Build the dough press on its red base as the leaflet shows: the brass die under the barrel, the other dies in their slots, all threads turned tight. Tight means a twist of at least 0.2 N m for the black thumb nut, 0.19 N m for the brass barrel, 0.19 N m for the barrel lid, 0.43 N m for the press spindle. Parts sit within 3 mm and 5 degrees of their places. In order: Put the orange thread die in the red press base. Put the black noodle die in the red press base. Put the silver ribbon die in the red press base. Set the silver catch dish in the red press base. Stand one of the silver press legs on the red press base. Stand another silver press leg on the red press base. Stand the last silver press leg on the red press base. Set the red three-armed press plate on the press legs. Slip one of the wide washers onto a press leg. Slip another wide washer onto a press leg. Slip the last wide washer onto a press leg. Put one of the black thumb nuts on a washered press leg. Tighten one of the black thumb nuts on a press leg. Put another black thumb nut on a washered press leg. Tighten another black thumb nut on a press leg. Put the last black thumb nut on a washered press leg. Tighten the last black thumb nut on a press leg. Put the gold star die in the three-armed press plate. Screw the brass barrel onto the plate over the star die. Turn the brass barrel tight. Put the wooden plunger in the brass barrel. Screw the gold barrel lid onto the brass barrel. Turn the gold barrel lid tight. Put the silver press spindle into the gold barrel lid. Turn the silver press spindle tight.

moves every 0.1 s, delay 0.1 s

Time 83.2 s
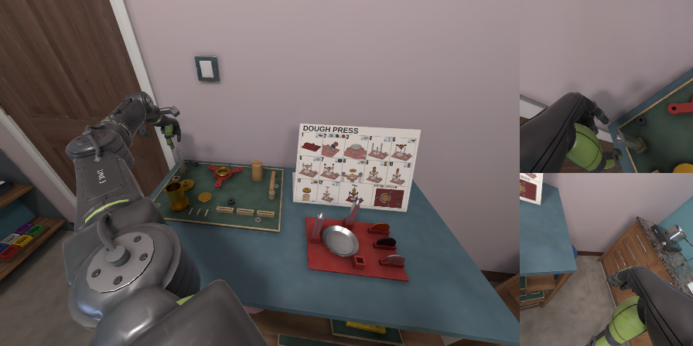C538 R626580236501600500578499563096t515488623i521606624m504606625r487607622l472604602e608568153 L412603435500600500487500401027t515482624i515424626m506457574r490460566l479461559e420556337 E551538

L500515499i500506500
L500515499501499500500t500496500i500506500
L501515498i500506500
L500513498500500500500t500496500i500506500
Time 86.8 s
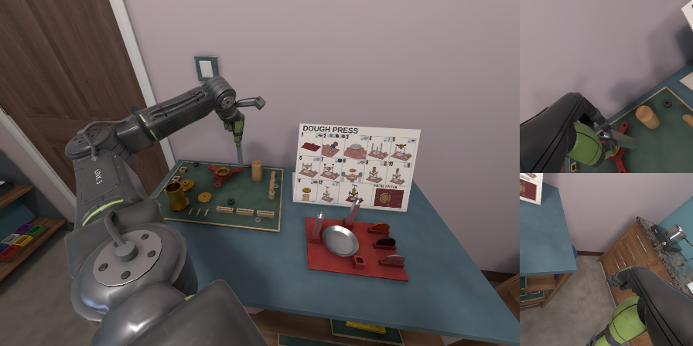C538 R625581236501600500578499563096t515488623i521606624m504606625r487607622l472604602e608568153 L484587408500600500488500401004t515469624i516445625m507455563r490458556l478458551e420555338 E551538

L547494470
L546494469
Re500500499 L544495467e525496515
L543496466e528494514
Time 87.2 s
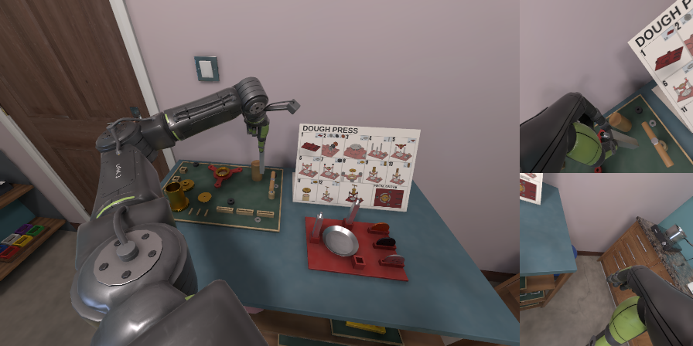C538 R625581236501600500578499563096t515488623i521606624m504606625r487607622l472604602e608568153 L504585395500600500488500401004t515469624i516445625m507455563r490458556l478458551e430555344 E551538

L543495466
L542497464
L541498463500500499500
L540499463
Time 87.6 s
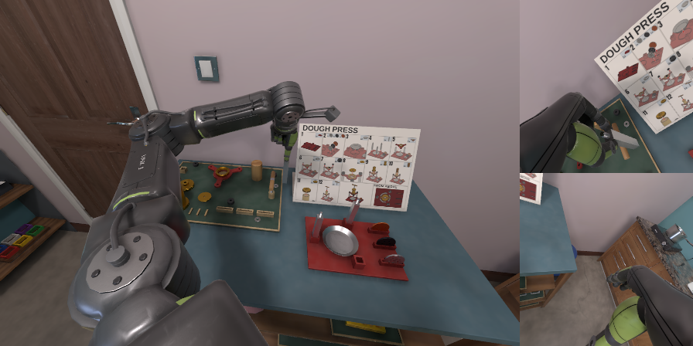C538 R625580236501600500578500563096t515488623i521606624m504606625r487607622l472604602e608568153 L523584380500600500488500401004t515469624i516445625m507455563r490458556l478458551e443553351 E551538

L539500462
L538500460e545494506
Re499497498 L537501459e545493503
L536502459e546486500
